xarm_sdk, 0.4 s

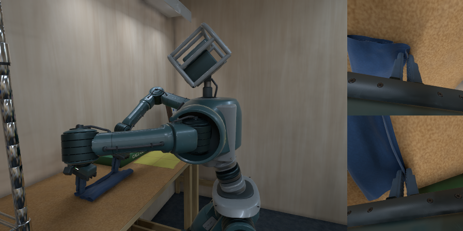R 493 -70 22, 25 0 -97, 95 -17 25, 7. L 531 144 20, 23 -9 -97, 95 -18 24, 9. Base. Camera -30 832 434, 23 -96 -14, -97 -23 -2
right.set_servo_cartesian([493.4, -70.4, 22.3, 165.7, -2.5, 80.4])
right.set_gripper_position(57)
left.set_servo_cartesian([530.5, 144.2, 20.4, 166.1, 2.5, 78.9])
left.set_gripper_position(68)
base.move(0.0, 0.0, 0.0)

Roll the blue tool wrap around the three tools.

right.set_servo_cartesian([509.8, -73.0, 43.9, 166.0, -2.5, 80.3])
right.set_gripper_position(424)
left.set_servo_cartesian([547.1, 141.0, 42.3, 166.5, 2.5, 79.0])
left.set_gripper_position(426)
base.move(0.2, 0.0, 0.0)
